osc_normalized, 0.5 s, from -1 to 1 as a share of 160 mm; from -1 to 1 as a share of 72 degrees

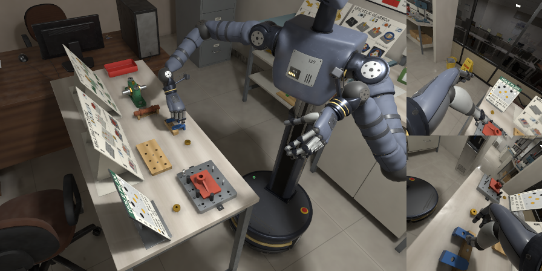R 389 -424 80, -1 1 -100, 31 95 0, 22, tips 15 21 124, 15 72 125, 6 44 74, -10 40 66, -21 39 59. L 517 165 436, 46 -69 -56, -84 -55 -1, 96, tips 15 12 123, 21 -106 124, 4 -106 125, -13 -107 122, -28 -104 102. Camera 1145 386 995, -56 -48 -68, -68 74 3

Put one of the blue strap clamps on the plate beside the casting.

[-0.020, -0.036, -0.138, -0.002, -0.006, 0.019, 0.56, 0.000, 0.000, 0.000, 0.000, 0.000, 0.000, 0.000, 0.000, 0.000, 0.000, 0.000, 0.000, 0.000, 0.000, 0.000, 0.000, 0.000, 0.000, 0.000, 0.000, 0.000, -1.00, 0.000, 0.000, 0.000, 0.000, 0.000, 0.000, 0.000, 0.000, 0.000, 0.000, 0.000, 0.000, 0.000, 0.000, 0.000]
